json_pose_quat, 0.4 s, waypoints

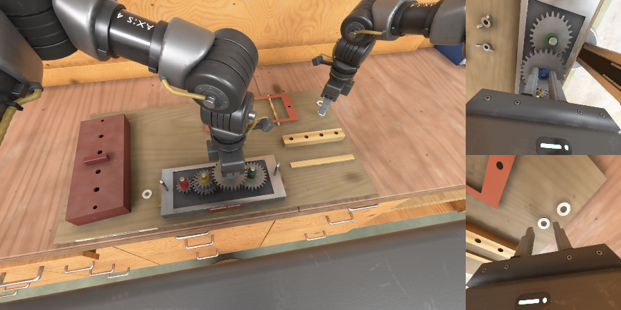R 598 -410 54, 0 0 -100, 73 -68 0, 38. L 373 -44 110, 0 0 -100, -100 -1 0, 21. Base. Head -9 57. Camera 120 -12 568, 54 -9 -84, -16 -99 0
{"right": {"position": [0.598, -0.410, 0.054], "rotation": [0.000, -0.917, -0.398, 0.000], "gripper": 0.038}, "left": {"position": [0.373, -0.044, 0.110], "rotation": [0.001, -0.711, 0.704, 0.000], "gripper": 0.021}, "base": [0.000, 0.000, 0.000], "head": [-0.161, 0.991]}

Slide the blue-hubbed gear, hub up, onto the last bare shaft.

{"left": {"position": [0.373, -0.044, 0.102], "rotation": [0.001, -0.711, 0.703, -0.001], "gripper": 0.000}}
